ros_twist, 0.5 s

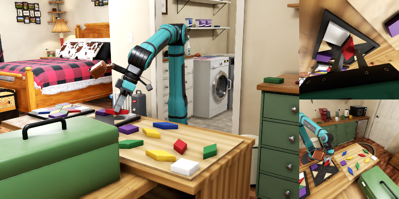R 656 224 951, 39 -24 -89, 52 86 0, 37. Camera 1343 1218 1250, -64 -74 -22, -75 66 -2

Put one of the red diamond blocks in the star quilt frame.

twist: {linear: {x: 0.001, y: -0.008, z: -0.016}, angular: {x: 0.01, y: 0.00, z: -0.03}}
gripper: {position: 0.000}
